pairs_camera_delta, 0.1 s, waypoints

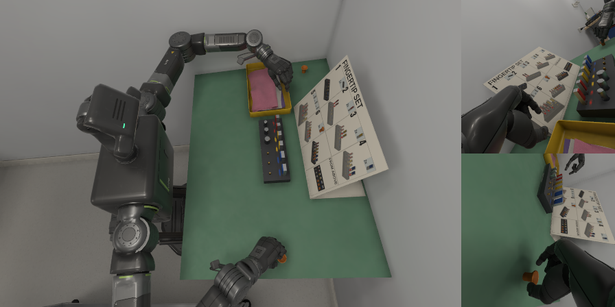R 148 330 723, 62 49 61, 32 -87 38, 22, tips 15 21 124, 15 73 125, 6 43 74, -10 40 66, -22 39 59. L 219 -271 926, 44 71 55, -47 -35 81, 14, tips 15 -26 124, 15 -68 126, 6 -43 74, -10 -40 66, -21 -39 60. Base. Camera 846, -14 -44 -89

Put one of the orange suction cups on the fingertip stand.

R: position x=+4 y=+4 z=+6 thumb thumb_x=+0 thumb_y=+0 thumb_z=+0 index index_x=+0 index_y=+0 index_z=+0 middle middle_x=+0 middle_y=+0 middle_z=+0 ring ring_x=+0 ring_y=+0 ring_z=-1 little little_x=+0 little_y=+0 little_z=+0 | L: position x=+0 y=-1 z=+0 rotation rx=-0.1 ry=-0.2 rz=-0.5 grip=+1 thumb thumb_x=+0 thumb_y=+0 thumb_z=+0 index index_x=+0 index_y=+1 index_z=+0 middle middle_x=+0 middle_y=+0 middle_z=+0 ring ring_x=+0 ring_y=+0 ring_z=-1 little little_x=+0 little_y=+0 little_z=+0 | base forward=+0 left=+0 turn_left=+0.0
